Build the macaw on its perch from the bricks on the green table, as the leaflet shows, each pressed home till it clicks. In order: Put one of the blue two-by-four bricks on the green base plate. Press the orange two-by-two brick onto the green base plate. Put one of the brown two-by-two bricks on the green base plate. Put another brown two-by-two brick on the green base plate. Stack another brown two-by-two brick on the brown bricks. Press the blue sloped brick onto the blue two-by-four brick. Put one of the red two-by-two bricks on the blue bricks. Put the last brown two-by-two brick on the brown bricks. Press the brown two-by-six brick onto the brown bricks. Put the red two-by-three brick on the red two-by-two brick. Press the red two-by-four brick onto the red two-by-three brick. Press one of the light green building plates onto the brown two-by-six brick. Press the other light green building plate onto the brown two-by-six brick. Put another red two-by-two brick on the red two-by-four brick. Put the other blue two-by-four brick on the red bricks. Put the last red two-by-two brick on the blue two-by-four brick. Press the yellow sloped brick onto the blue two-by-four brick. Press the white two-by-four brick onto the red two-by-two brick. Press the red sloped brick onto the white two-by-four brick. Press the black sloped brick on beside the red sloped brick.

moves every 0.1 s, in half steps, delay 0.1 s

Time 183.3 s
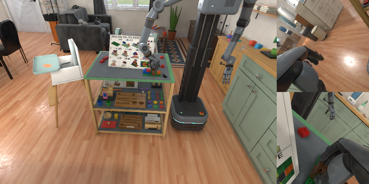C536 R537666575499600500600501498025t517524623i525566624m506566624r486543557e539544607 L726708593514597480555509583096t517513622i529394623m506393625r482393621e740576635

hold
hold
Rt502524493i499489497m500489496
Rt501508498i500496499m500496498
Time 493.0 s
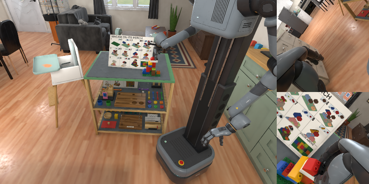C536 R538638566499600498500502600025t516522623i525564625m506564625r486543556e622557556 L620709404489597479599509490096t517513622i529394623m506393625r482393621e663576411

R500520500
R500518500
Rt504532489
hold
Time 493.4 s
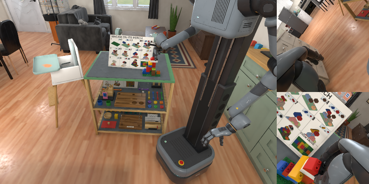C536 R538639566498600499500501600025t516522623i525564625m506564624r486543556e621558556 L620709403489597479599509490096t517513622i529394623m506393625r482393621e663576411

R500510500
R501504498
R500502500
hold
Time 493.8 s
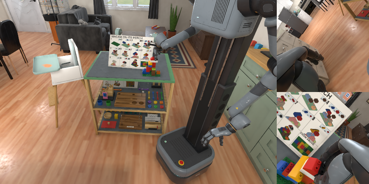C536 R538638566498600499500501600025t516522623i525564625m506564624r486543556e621558556 L620709404489597479599509490096t517513622i529394623m506393625r482393621e663576411

hold
Rt502517496i499491497m500492497
Rt500499500i500499500m500499500
Ri500501500m500501500
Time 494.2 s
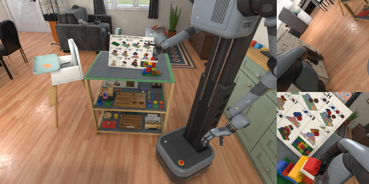C536 R538638566499600499500501600026t516521623i525564625m506564625r486543556e621558556 L620709404489597479599509490096t517513622i529394623m506393625r482393621e664576411

Rt500499500i500502500m500502500
R501502498t500499500i500502500m500502500
Rt500498500i500502500m500502500
Rt501496500i501509500m500508500r500499504
Rt501499500i501507500m500507500r500497506
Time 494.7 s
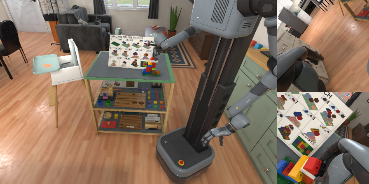C536 R538639566499600498500502600033t516518624i525568625m506568625r486543556e622558556 L620709404489597479599509490096t517513622i529394623m506393625r482393621e664576411

Rt501502500r500497507
Rm500501500r500499506
Rr500500504
Rr500500503
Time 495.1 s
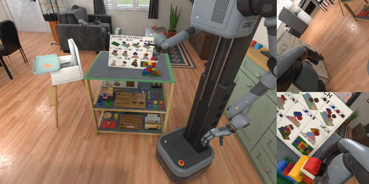C536 R538639566499600498500502600038t517519624i526574625m506574625r487540564e622558556 L620709404489597479599509490096t517513622i529394623m506393625r482393621e664576411

hold
R500498500r500500501
R500496500
hold
hold
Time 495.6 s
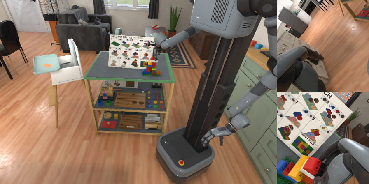C536 R538638566499600498500502600038t517519624i526574625m506574625r487540567e622558556 L620709404489597479599509490096t517513622i529394623m506393625r482393621e664576411

hold
Rt500505500i499494500m500495500
hold
Rt500499500i499493500m500495500
Rt500498500i499493500m500495500
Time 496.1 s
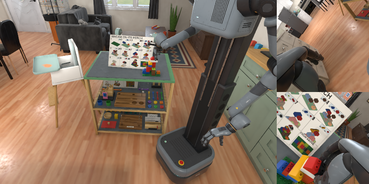C536 R538638566499600498500502600030t517522624i525569625m506569625r487540567e622558556 L620709404489597479599509490096t517513622i529394623m506393625r482393621e664576411

Ri499493500m500495500
Ri500498499m500494500
Rm500494500
Rt501508499i499494499m500498499
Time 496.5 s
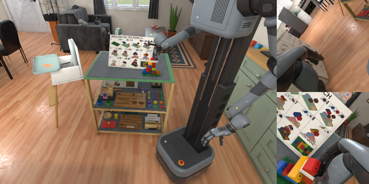C536 R538638566499600498500502600029t517518624i525564625m506564625r487540567e622558556 L620709404489597479599509490096t517513622i529394623m506393625r482393621e663576411

Rt501521496i499488497m500493496r500500498
Rt503532491i499483495m500488494r500500497
Rt503533489i499482493m500486493r500500497
Rt503533489i498480493m500485493r500500497
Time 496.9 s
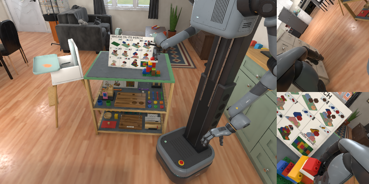C536 R538638566499600498500502600025t517521624i525563625m506564625r487540564e622558556 L620709404489597479599509490096t517513622i529394623m506393625r482393621e663576411

Rr500500497
Rr500500497
R500504500r500500497
R500510500
R501514498r500501498
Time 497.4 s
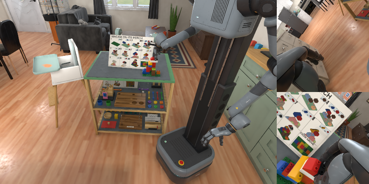C536 R538638566499600499500501600025t516522624i525563625m506564625r487540560e622558555 L620709404489597479599509490096t517513622i529394623m506393625r482393621e663576411

R501516498
R501518498
Rt504532490r500501498
R501512498
R501504498
